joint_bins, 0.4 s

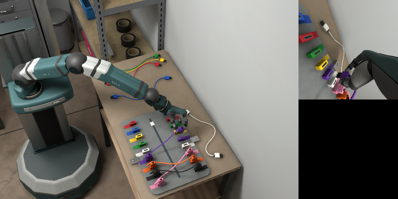R joints -53 57 59 14 -47, 550 626 99, 56 1 -83, 2 100 2, 11, tips 16 28 124, 16 63 125, 6 45 62. Torso joints 563. Base. Camera 1371 123 1434, -60 24 -76, 38 92 0

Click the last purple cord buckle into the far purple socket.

128 135 127 122 122 0 128 128 128 128 128 128 128 128 128 128 128 128 128
